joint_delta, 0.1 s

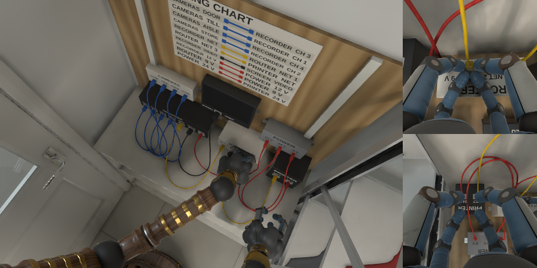R joints -21 -12 30 125 11 -70 -51, 626 -328 140, 70 0 -72, 50 71 49, 34, tips 0 -27 179, 26 0 179, -1 27 179, -27 1 180. L joints -47 27 17 73 -30 -61 -15, 806 -141 93, 68 -2 -73, -48 75 -47, 14, tips 0 23 177, 22 -4 178, 4 -11 171, -10 4 171. Torso joints 530. Base. Camera 409 -166 1264, 33 17 -93, 48 -88 0

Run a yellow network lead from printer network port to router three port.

R500499500501500500500501t500500500i499500501m500500500r500500500 L481473498560504460512504t500501500i503501500m499496501r495500502 B500500500
